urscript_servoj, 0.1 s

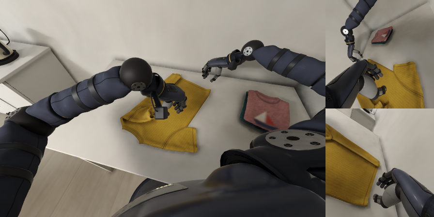R joints 41 86 -47 98 99 -46 -20, 506 -451 92, 4 2 -100, 90 43 5, 25, tips 15 27 124, 21 67 125, 4 67 125, -12 68 122, -28 69 109. L joints 74 5 -72 112 70 -76 13, 341 -157 157, 3 1 -100, -3 100 1, 26, tips 15 -26 124, 21 -67 125, 4 -67 125, -12 -68 122, -28 -70 109. Torso joints 612. Base. Head -22 54. Camera 118 -27 533, 54 -22 -81, -37 -93 0
servoj([0.7078, 1.5061, -0.8172, 1.7164, 1.7326, -0.8060, -0.3532]) # right
rq_move(188) # right
set_thumb([0.015, 0.027, 0.124]) # right
set_index([0.021, 0.067, 0.125]) # right
set_middle([0.004, 0.067, 0.125]) # right
set_ring([-0.012, 0.068, 0.122]) # right
set_little([-0.028, 0.069, 0.109]) # right
servoj([1.2936, 0.0858, -1.2628, 1.9472, 1.2271, -1.3189, 0.2235]) # left
rq_move(186) # left
set_thumb([0.015, -0.026, 0.124]) # left
set_index([0.021, -0.067, 0.125]) # left
set_middle([0.004, -0.067, 0.125]) # left
set_ring([-0.012, -0.068, 0.122]) # left
set_little([-0.028, -0.070, 0.109]) # left
set_torso([0.612])
set_base([0.000, 0.000, 0.0000])
set_head([-0.3807, 0.9504])

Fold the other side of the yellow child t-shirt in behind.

servoj([0.7147, 1.5138, -0.8142, 1.7237, 1.7138, -0.8519, -0.3295]) # right
set_thumb([0.015, 0.026, 0.124]) # right
set_little([-0.028, 0.070, 0.109]) # right
servoj([1.2877, 0.0868, -1.2391, 1.9262, 1.2922, -1.3096, 0.1609]) # left
set_index([0.021, -0.068, 0.125]) # left
set_base([0.000, 0.000, 0.0004])
set_head([-0.3783, 0.9500])
